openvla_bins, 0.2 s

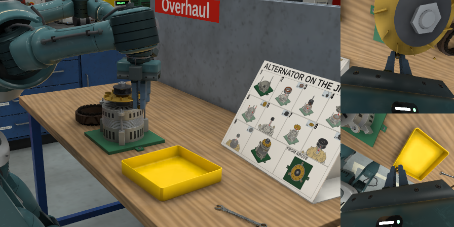R -85 -26 1235, -1 95 31, 98 7 -18, 9. L -86 -53 1494, -1 95 32, -61 -26 75, 14. Base. Camera 547, 1 -95 -31

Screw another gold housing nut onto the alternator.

128 128 128 128 128 128 0 128 128 128 129 50 102 32 128 128 128
